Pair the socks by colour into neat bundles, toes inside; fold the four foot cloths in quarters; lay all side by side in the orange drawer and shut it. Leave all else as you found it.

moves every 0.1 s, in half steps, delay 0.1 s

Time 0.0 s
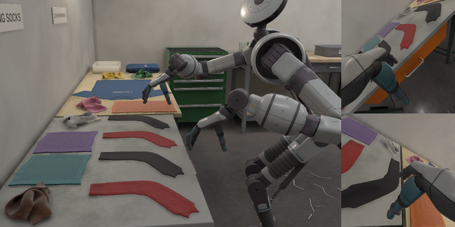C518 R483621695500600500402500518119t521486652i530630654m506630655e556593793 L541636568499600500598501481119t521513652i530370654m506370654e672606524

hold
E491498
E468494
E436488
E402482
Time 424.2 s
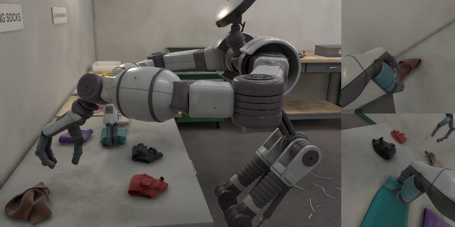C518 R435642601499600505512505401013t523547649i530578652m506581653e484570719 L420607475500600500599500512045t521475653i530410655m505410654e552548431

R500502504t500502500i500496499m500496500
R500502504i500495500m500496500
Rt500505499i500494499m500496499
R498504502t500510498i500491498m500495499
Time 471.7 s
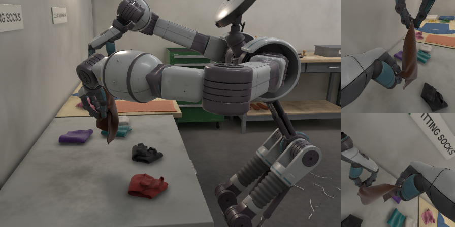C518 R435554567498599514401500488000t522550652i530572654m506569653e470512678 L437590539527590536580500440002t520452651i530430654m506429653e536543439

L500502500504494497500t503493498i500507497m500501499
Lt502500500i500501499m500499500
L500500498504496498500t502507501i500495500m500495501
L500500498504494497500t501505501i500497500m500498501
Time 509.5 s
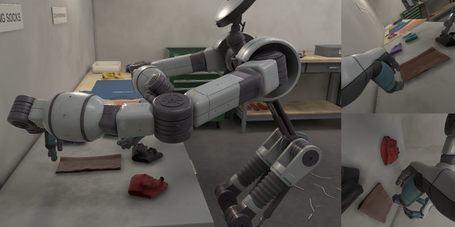C518 R457615538428569505512519402037t521530653i530586654m505586654e464576670 L397620519505599516514515402039t521472653i530412655m505412655e503570466

R494474519496514481500 L499488510490482501500t500505500i500496500m500496500
R493474523496516483500i500501500m500501500 L499488512492476501500t501501500i499500500m501500500
R492476529496516483500 L498490514494472501500t501504500i500496500m500496500
R490476533496518483500 L498490516494468503500t500501500i500499500m500499500
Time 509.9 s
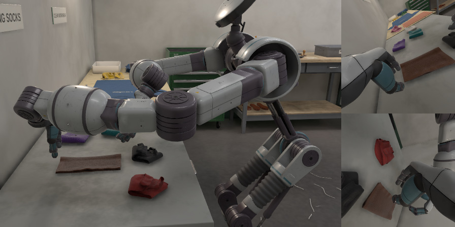C518 R457610542439578509504515401038t521529653i530587654m505587654e465574674 L397617521503600510529508405045t521475653i530409655m506409655e507568462

R489480537496522483500 L500492518492466503500t500505500i500496500m500496500e526480471
R491482539496522483500t500499500 L500492520494464501500t500501500i500499500m500499500e521472474
R489482541496522483500 L498494518494464501500t500504500i500496500m500496500e517476480
R489484543496522483500e506488531 L498494518494464501500t500501500i500499500m500499500
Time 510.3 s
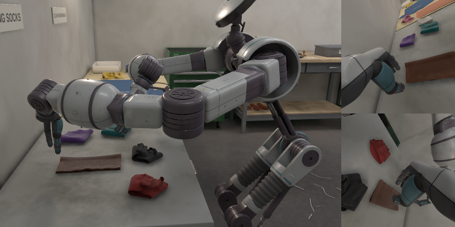C518 R455606551451586515490512401039t521529653i530588655m505588654e466573680 L397616525500600504553503415052t521478653i530406655m506406655e511563457

R489486545496522483500e510494537 L498496518496464502500t500504500i500497500m500497500
R489486545494524485500e512500538 L498496516498464500500t500501500i500499500m500499500
R489490543494522485500e513506540 L498498516498468500500t500503500i500497500m500497500
R489492543494522485500e514504538 L498500516496472500500t500501500i500499500m500499500
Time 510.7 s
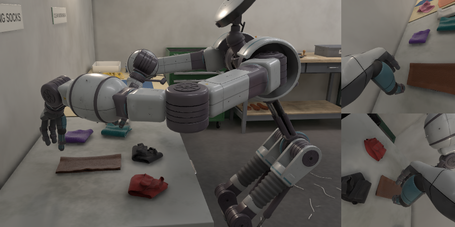C518 R453603560465592518475509404039t521528653i530588655m505588654e468573688 L396615528500600501573501432057t521480653i530403655m506403655e513558455

R487494545492522485500e517504542 L496498514498472500500t500503500i500498500m500498500
R489496545492520485500 L498500514498474498500t500501500
R488494547492520485500 L500502514498474498500t500502500i500498500m500498500
R488494549490522487500 L500502514498476500500m500499500
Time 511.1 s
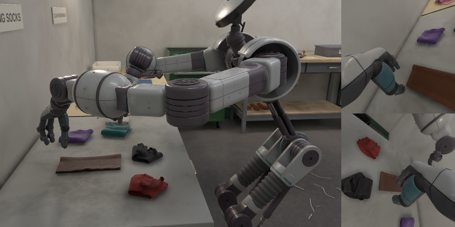C518 R451602570478596517461507408039t521528653i530588655m505588654e472574698 L396615531501600500586499448061t521482653i530402655m506401655e512556456

R486496551490522487500 L501502512500476500500t500502500i500498500m500498500
R486496553490522487500 L502504514500476498500m500499500
R485496555490522487500 L502508514498476498500t500502500i500498500m500498500
R483496556490524487500e533500558 L503508512498476500500m500499500
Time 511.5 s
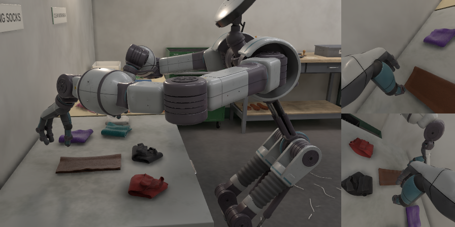C518 R449601581490599511447504415039t521528653i530588655m505588654e479576709 L396616534502600500594498465064t521484653i530400655m506399655e510555457

R483498558488524486500 L503506512498476500500t500502500i500498500m500498500
R483496558487524488500 L503506512500476500500i500499500m500499500
R485498561487524490500 L504508515500478500500t501502500i500499500m500498500
R484500563487524490500 L504510515498478498500i500499500e489496511
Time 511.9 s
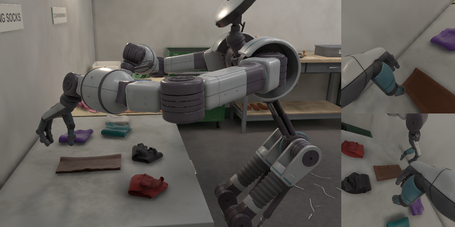C518 R446600593501600502433503426039t521528653i530588655m505588654e487577721 L397617537503600500598497482068t521486653i530398655m505398655e509555458

R484500565487524490500 L504512515498478498500e489494511
R484500567487526490500 L504512515500478500500t500501500i500498500
R482498568485526492500e557492559 L505510513500478500500t500501500m500499500
R484500563487524492500e556488557 L505510511498478500500
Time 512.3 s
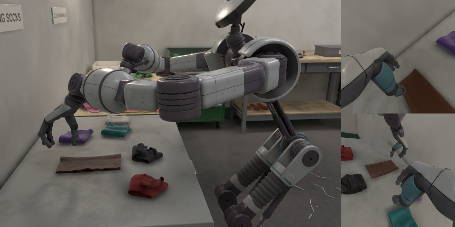C518 R443600607508599491420501439039t521528653i530588655m505588654e499577734 L398620540503600501600497499070t522487653i530396655m505397655e506555461

R491500541493516495500e534492532 L503508508t500501500
L502506502500496500500
L498502498
hold
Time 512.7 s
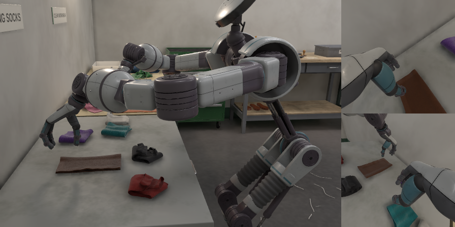C518 R441600614509598485415500447039t521528653i530588655m505588654e503576738 L398621541503600501600497507072t521488653i530396655m505396655e505555462

L500500500
hold
L502500502
L502500504
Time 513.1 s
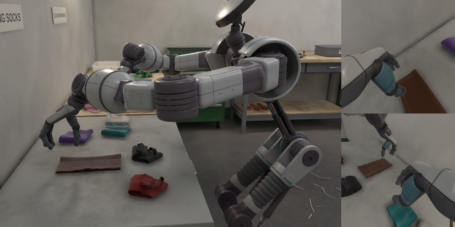C518 R441600614509599486415500447039t521528653i530588655m505588654e503576738 L398621541503600501600497507072t521488653i530396655m505396655e505555462

hold
hold
hold
L500510500500498500500
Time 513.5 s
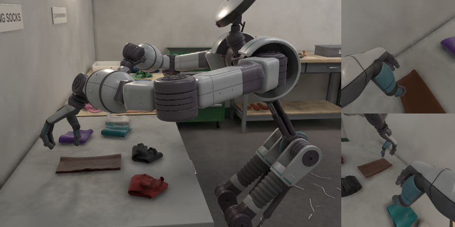C518 R441600613509599486415500447039t521528653i530588655m505588654e503576738 L398621542503600501600497507072t521488653i530396655m505396655e505555462

L502520502500496498500
L502526502
L500524502498496498500
L500524502
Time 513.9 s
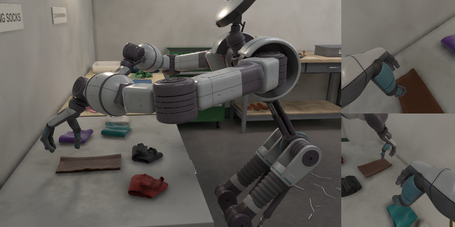C518 R441600613509599486415500447039t521528653i530588655m505588654e503576738 L398626542505600501599495510072t521488653i530396655m505396655e504557463

L502524504500498500500
L502526502500498500500
L502524500500498500500
L500524500500498500500
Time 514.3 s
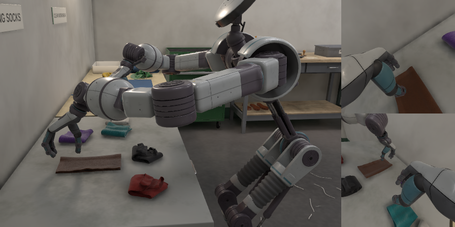C518 R441600613509599486415500447039t521528653i530588655m505588654e503576738 L399631543505600500599495511072t521488653i530396655m505396655e504560464

L500524502e495506505
L500524502e498502502
L500524500
L500524500
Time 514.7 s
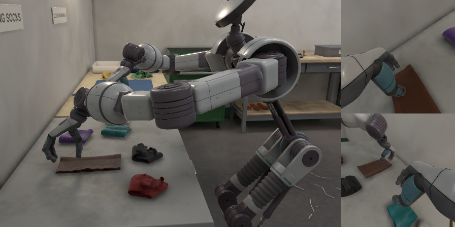C518 R441600614509599486415500447039t521528653i530588655m505588654e503576738 L399637543505600501599495512072t521488653i530396655m505396655e503562465

L500524500
L500524500
L502524498t500498500i500502500m500502500
L504514500t500497500m500501500
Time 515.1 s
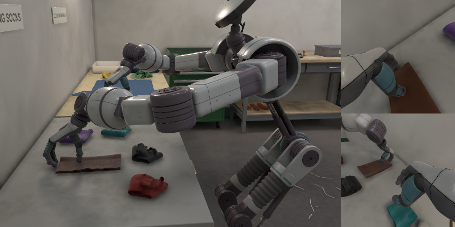C518 R441600614509599486415500447039t521528653i530588655m505588654e503576738 L399642543505600500599495512071t521488653i530396655m505396655e503565465

L508506501t500493500i500504500m500502500
L510502501t500498500i500502500m500503500
L510502501t500495500i500504500
L508502501t501487499i500509499m500506499
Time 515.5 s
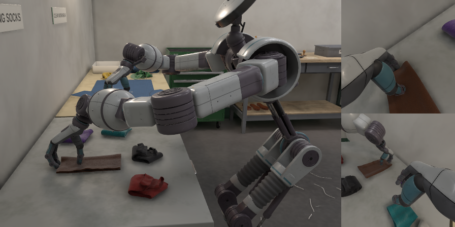C518 R441600614509599486415500447039t521528653i530588655m505588654e503576738 L401642543505600501599495512063t521483653i530399655m506399655e504565464

L508502501t501478497i499515498m500508498
L508502501t502477496i499515498m500510498
L508504501i500512499m500509499
L506502501t500494499i500506500m500507500
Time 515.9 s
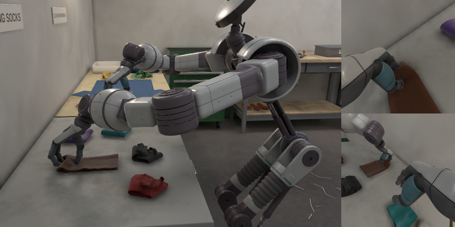C518 R441600614509599486415500447039t521528653i530588655m505588654e503576738 L402642543505600501599495512027t523460650i529416653m506410653e505565464

L506502501t499501501i500502500
L506502501t499505502i500498501m500501501
L508502501t499509502i500496501
L506502501t499512502i500495501m500499501
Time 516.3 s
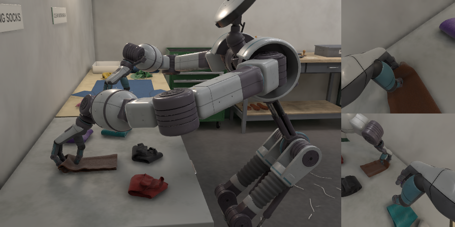C518 R441600614509599486415500447039t521528653i530588655m505588654e503576738 L404642543505600501599495512027t522462651i529416654m506413654e506565463

L506504501t499507502i500499501m500500501
L506504501i500499501m500499501
Lt500496500i500502500m500501500
L504504498t501488498i500508498m500504499
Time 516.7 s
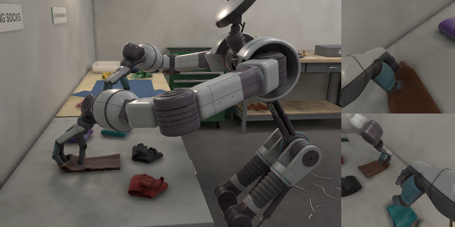C518 R441600614509599486415500447039t521528653i530588655m505588654e503576738 L405642544505600501599495512034t521467653i529414655m506412655e506566463

L504504498t502480496i500513497m501507498
Lt502479494i500514496m501508498
L502504500t502484495i500510497m500507498
Lt501488496i500510498m500506499
